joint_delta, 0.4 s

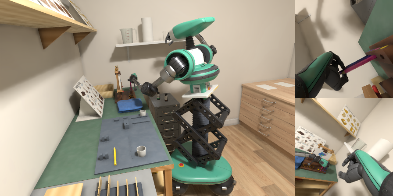R joints -10 86 78 136 104 -71 28, 363 -223 1244, 45 22 -86, 78 37 50, 9, tips 15 29 125, 15 64 126, 7 43 74, -10 40 66, -22 39 60. L joints 57 6 -42 62 78 -22 -128, 738 -68 911, 97 -18 -19, 18 98 -1, 0, tips 18 -36 106, 19 -54 109, 7 -45 63, -11 -43 56, -21 -40 52. Torso joints 211. Base. Camera -416 1211 1315, 56 -75 -34, -82 -57 -8

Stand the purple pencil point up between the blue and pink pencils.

Rt500500500i500500500m500500500r499500500l500499500 L492495504489523504464501t500493497i501507496m500500500r500500499l500499500
